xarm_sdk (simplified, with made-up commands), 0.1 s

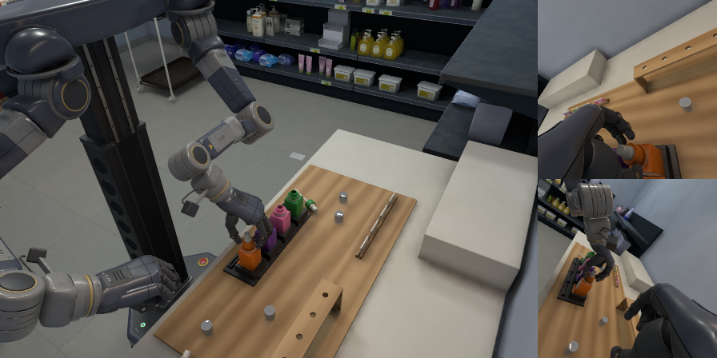R 459 -356 228, 12 32 -94, 32 88 34, 25, tips 15 19 125, 15 74 126, 6 44 74, -10 40 66, -22 39 59. L 450 -100 120, 0 -1 -100, -91 -40 0, 33, tips 15 -23 124, 24 -71 125, 6 -71 125, -10 -40 66, -22 -39 60. Base. Camera 859 -578 803, -45 63 -63, 84 55 -5
right.set_servo_cartesian([459.1, -356.1, 228.5, 160.0, -0.1, 159.9])
right.set_gripper_position(218)
right.move_thumb(15.1, 19.4, 124.6)
right.move_index(15.2, 74.4, 125.8)
right.move_middle(6.4, 43.6, 74.3)
right.move_ring(-10.1, 40.1, 65.8)
right.move_little(-21.5, 38.5, 59.4)
left.set_servo_cartesian([450.1, -100.4, 120.3, 179.8, -0.5, -66.1])
left.set_gripper_position(296)
left.move_thumb(14.9, -22.5, 124.1)
left.move_index(24.0, -71.1, 124.8)
left.move_middle(5.8, -70.8, 124.7)
left.move_ring(-9.9, -39.9, 65.9)
left.move_little(-21.6, -38.7, 59.9)
base.move(0.0, 0.0, 0.0)

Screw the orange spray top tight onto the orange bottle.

right.set_servo_cartesian([458.9, -356.0, 228.8, 160.1, -0.1, 159.9])
right.set_gripper_position(217)
right.move_thumb(15.0, 19.4, 124.6)
right.move_index(15.2, 74.2, 125.8)
right.move_middle(6.4, 43.8, 74.2)
right.move_ring(-10.2, 40.3, 65.4)
right.move_little(-20.9, 38.7, 58.7)
left.set_servo_cartesian([448.2, -100.8, 119.6, 180.1, 0.7, -50.6])
left.set_gripper_position(288)
left.move_thumb(14.9, -22.5, 125.1)
left.move_index(24.0, -72.1, 124.8)
left.move_middle(5.8, -70.8, 125.8)
left.move_ring(-10.0, -39.9, 65.8)
left.move_little(-21.4, -38.7, 60.0)
base.move(0.0, 0.1, 0.0)
